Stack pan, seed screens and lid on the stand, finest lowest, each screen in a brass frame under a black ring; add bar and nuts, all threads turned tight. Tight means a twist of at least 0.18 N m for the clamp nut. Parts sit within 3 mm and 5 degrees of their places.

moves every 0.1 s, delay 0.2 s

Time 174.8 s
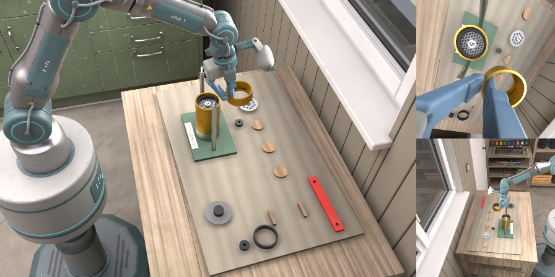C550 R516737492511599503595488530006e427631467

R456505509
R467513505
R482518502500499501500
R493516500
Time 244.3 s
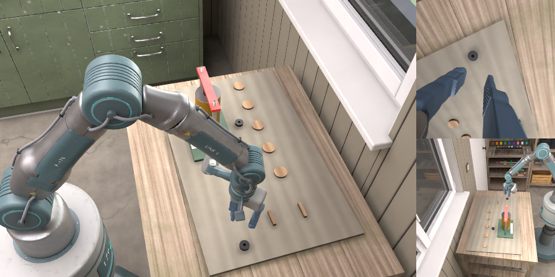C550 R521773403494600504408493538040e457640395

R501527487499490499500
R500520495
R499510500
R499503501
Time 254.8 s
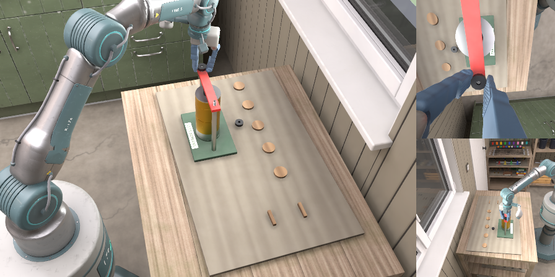C550 R493736521494600501403494524027e439649446

R504499502501557500500
R503499500501544500500
R502499499501529500500
R501499498501522500500
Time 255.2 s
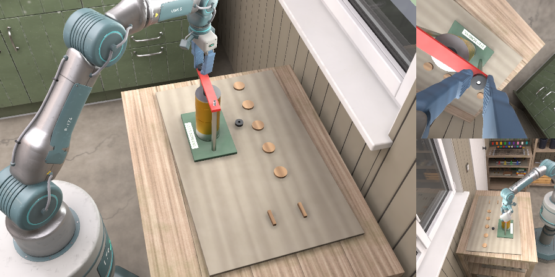C550 R495736524498600505451495587027e439648446

R501499498501520500500
R501499498501520500500
R501499498501523500500
R503499497501536500500
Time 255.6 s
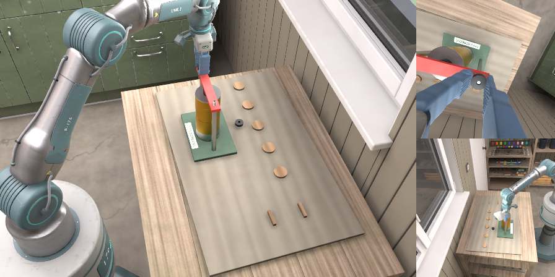C550 R496736524500600505485495599027e439648446

R504499497501550500500
R505499495501557500500
R505499494501559500500
R504499493501560500500
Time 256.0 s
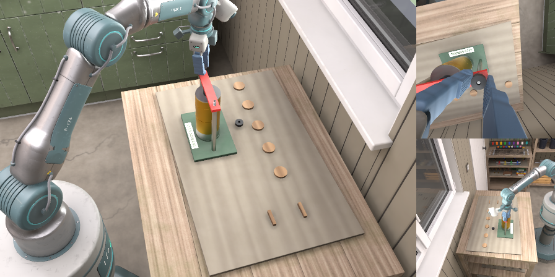C550 R498736524503600505537495593027e439648447

R503499492500560500500
R501499491500559500500
R500499491500557500500
R499499492499546500500
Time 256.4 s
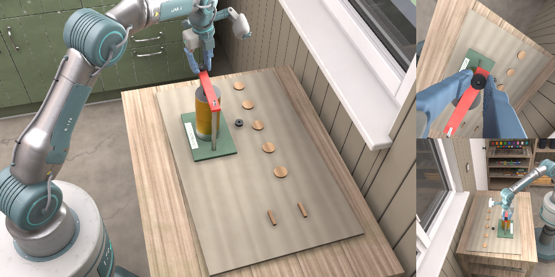C550 R500736521506600501597494523027e439648447

R499499494499533500500
R499499496499518500500
R499499497
hold
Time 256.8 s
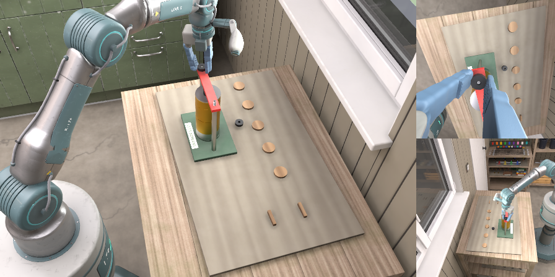C550 R500736519506600498596494474027e439649447

hold
R499499498500499499510
R500498498501498499509
R501498499500488499500
R502498500500476499500
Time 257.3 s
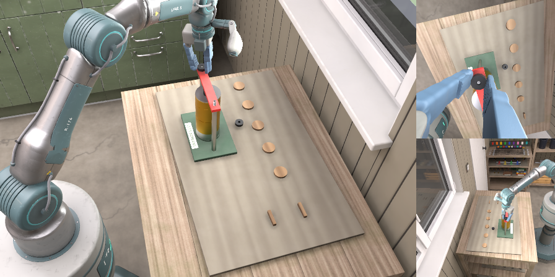C550 R500736519506600498596494472027e439649447

R501498505500461499500
R499498507500449499500
R496498507500442500500
R494498507500441500500
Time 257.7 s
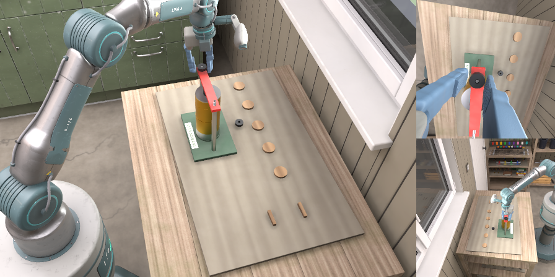C550 R501736521507600501599493513036e439649447

R493498506501441500500
R492499504501441499500
R492498502501441499500
R491498501500442500500
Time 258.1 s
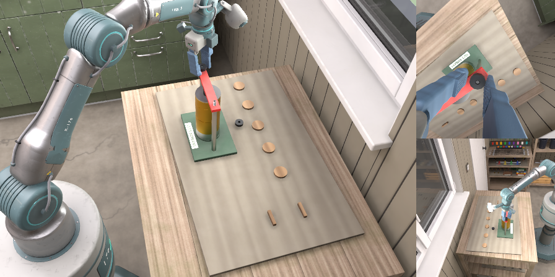C550 R499736524503600506546493588036e439649447

R490498499500442500500
R490499497500441500500
R491498495500441500500
R492499494500441500500
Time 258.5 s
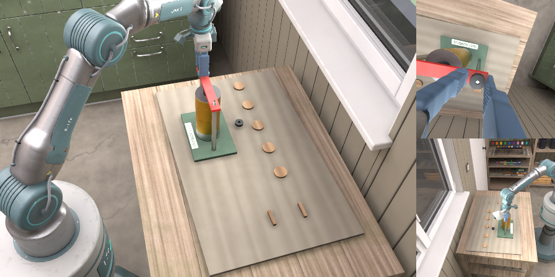C550 R495736524498600506464494593036e439648446

R493499492500442500500
R494499491500442500500
R496498490500441500500
R498498490499441500500
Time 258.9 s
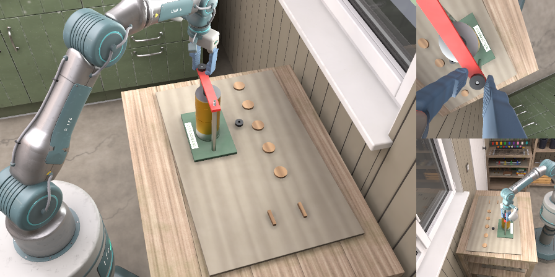C550 R493736522495600503411494545036e439648446

R500498490499442500500
R501499491499442500500
R503499491499441500500
R505499492500441500500
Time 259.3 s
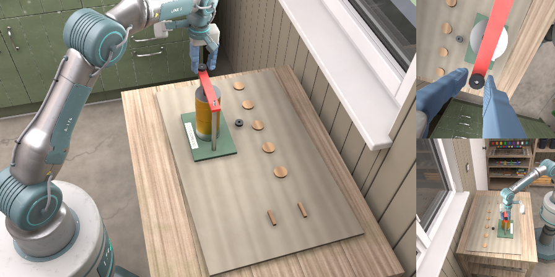C550 R493736518494600497412493453036e439649447

R507498493500441500500
R507498495500442499500
R507499498499442499500
R507499499499443499500
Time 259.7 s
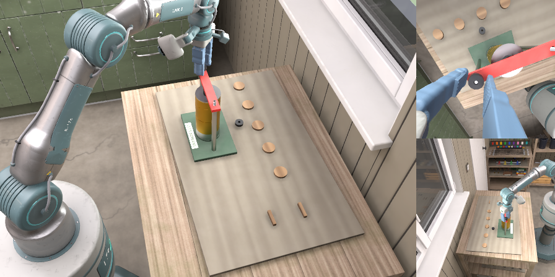C550 R496736516498600494478493403036e439649446

R506499500500454499500
R504499500500467499478
R501499501500483499500
R499499502500494500500
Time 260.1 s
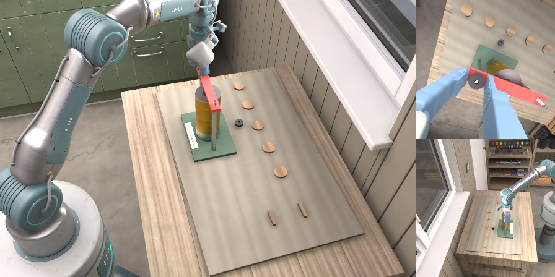C550 R499736516503600494543493410036e439649447

hold
R499497498500502500500
R498497498500512499500
R496497497500524499500
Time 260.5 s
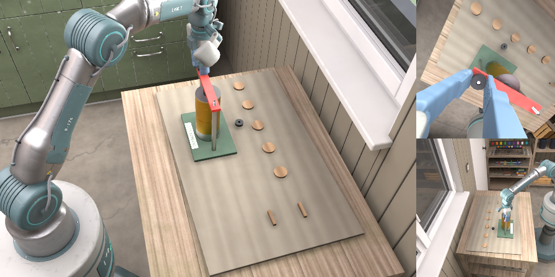C550 R498736517503600493548493412027e439649447

R494497497500540500500
R493497497500552500500
R492497499501559500500
R492497500501560500500
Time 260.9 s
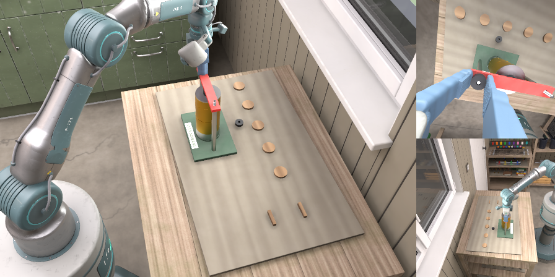C550 R497736517501600493509493401027e439649447

R493497501501560501500
R494497502500560501500
R495497503500560501500
R496497504501560501500
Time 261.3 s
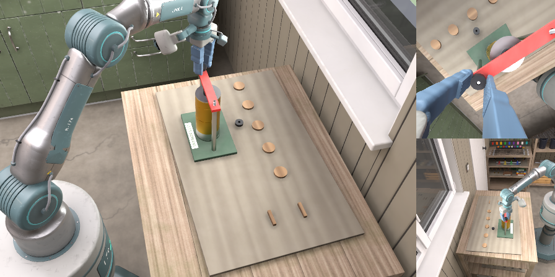C550 R494736518495600495424493435027e440650447

R498497504501560501500
R499497504501558501500
R500497502500545500500
R500497500500530500500
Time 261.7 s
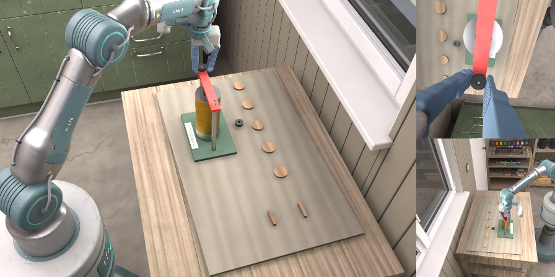C550 R493737521493600500400493503027e440649447

R500497499500522500500
R500497499500521501500
R500497499500521501500
R500497499501523500500
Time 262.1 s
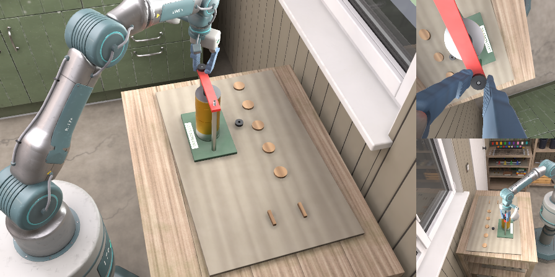C550 R494737522494600503410494544027e440649447

R501497500501536500500
R503497501500551501500
R504497500500559501500
R505497499501558500500
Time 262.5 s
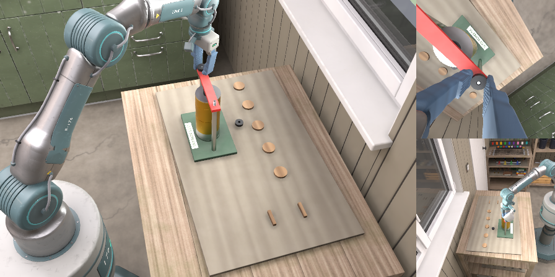C550 R495737524496600505445494583027e439649446

R503497498501544500500
R502497497501530500500
R501497497500522500500
R500497497500521500500
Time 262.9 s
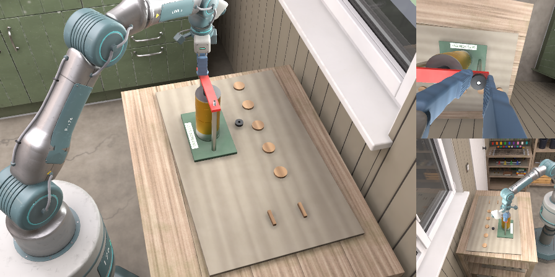C550 R497737524500600507505493600027e439648446

R500497497501521500500
R501497497501523500500
R502497496500536500500
R503497494500550500500
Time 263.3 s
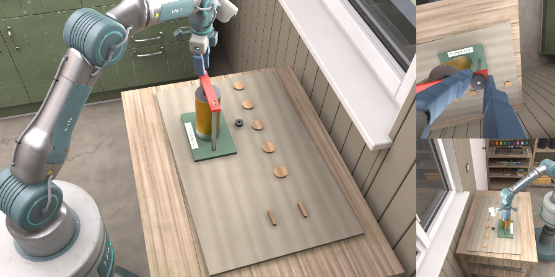C550 R498737524502600506530493595027e439648446

R503497493500558500500
R502497492500560500500
R501497491500560500500
R500497491500558500500
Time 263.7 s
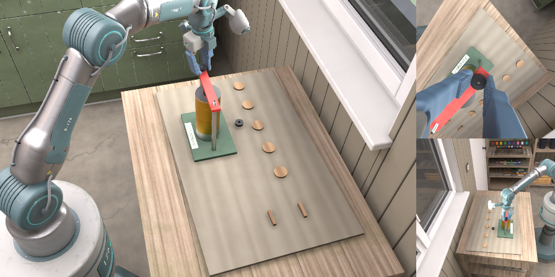C550 R500737522506600503585493553027e439648446

R498497492500547500500
R498497494500534500500
R498497496500518500500
R498497498500507500500
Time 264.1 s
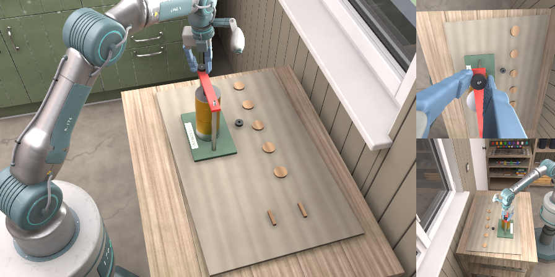C550 R500737519507600498597493478027e439648447

hold
hold
R499497498500500500510
R500497499500498500509
R501496500500489500500
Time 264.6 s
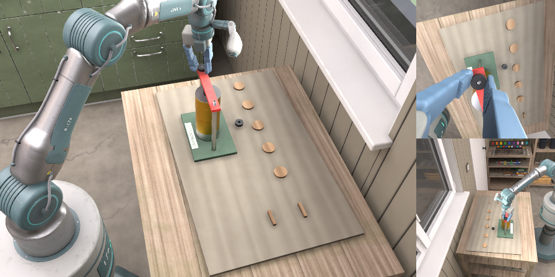C550 R500737519507600498596493472027e439648447

R502496501500477500500
R501499504500461500500
R499499507500448500500
R496499507501442499500
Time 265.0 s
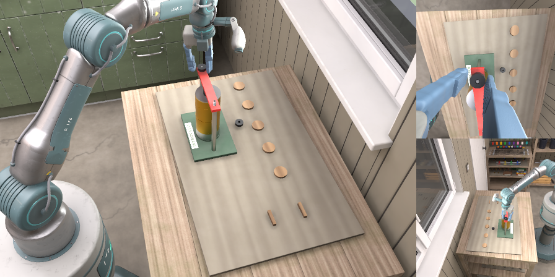C550 R501736520507600499600493494036e439649447

R495498506501441499500
R493498505501442500500
R492498505500442500500
R491499503500441500500
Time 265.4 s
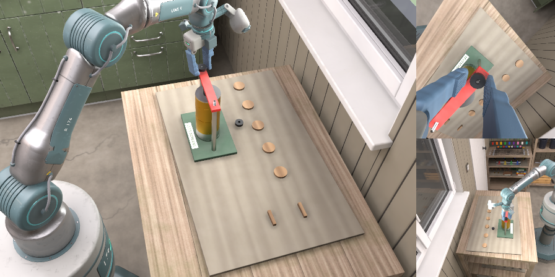C550 R500736523505600505571493570036e439648446

R490498501500441499500
R490498498501441500500
R490498497501441500500
R491499495500442500500
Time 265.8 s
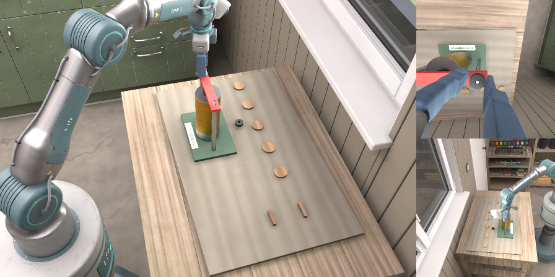C550 R497736525500600506495494600036e439649447

R492499494500442500500
R493499492500441500500
R495498491500441500500
R496498490500442500500
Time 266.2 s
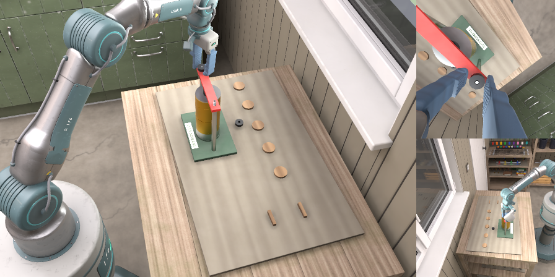C550 R493736523495600505422493562036e439649447

R498499490499442500500
R500499490499441500500
R502499491499441500500
R503498491500441499500
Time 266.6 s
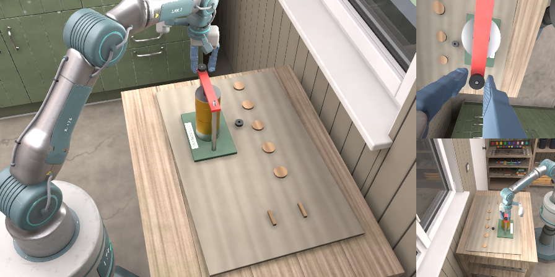C550 R493736520493600499402493483036e439649446

R505498492500442499500
R506498493500442499500
R507499495499442500500
R508499498499441499500
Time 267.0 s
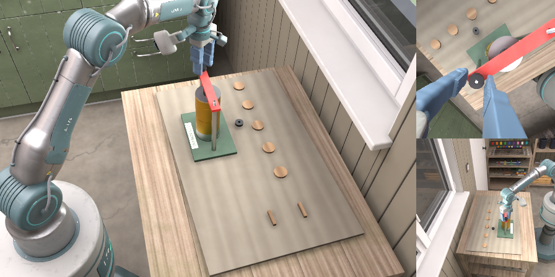C550 R495736516497600494458494410036e439649446

R507499499500443499500
R505499500500454499500
R503498500500467499478
R501499501500483499500
